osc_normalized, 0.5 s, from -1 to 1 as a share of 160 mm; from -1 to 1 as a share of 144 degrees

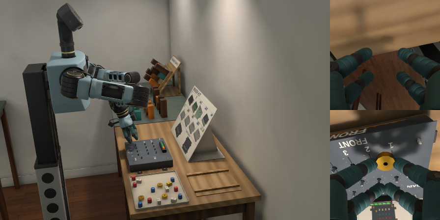R 322 14 89, 29 -7 -96, 18 98 -1, 18, tips 19 -17 130, 19 18 131, -19 6 127, -19 -7 127. L 317 252 134, -19 4 -98, -26 -97 1, 32, tips 19 24 131, 19 -24 131, -19 -24 131, -19 24 131. Base. Camera 181 -1826 902, 16 93 -34, 98 -18 -4

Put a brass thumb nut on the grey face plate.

[-0.023, 0.223, -0.001, -0.001, 0.001, 0.035, 0.94, 0.000, 0.000, 0.000, 0.000, 0.000, 0.000, 0.000, 0.000, 0.000, 0.000, 0.000, 0.000, 0.000, 0.002, 0.000, 0.000, 0.000, 0.000, 0.44, 0.000, 0.000, 0.000, 0.000, 0.000, 0.000, 0.000, 0.000, 0.000, 0.000, 0.000, 0.000, 0.000, 0.000, 0.000]
